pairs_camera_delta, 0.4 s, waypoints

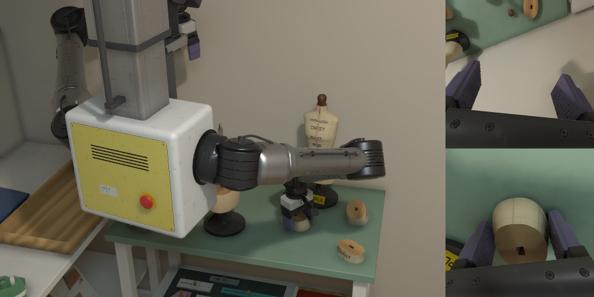R 242 229 1926, 12 86 50, -82 37 -44, 70. L -122 -309 1912, 11 85 52, -64 -34 69, 94. Base. Camera 1126, -4 -89 -46

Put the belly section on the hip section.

R: position x=-22 y=-76 z=-39 rotation rx=+0.3 ry=+5.9 rz=+3.0 grip=-2 | L: position x=+0 y=+0 z=+0 | base forward=-1 left=+0 turn_left=+0.0
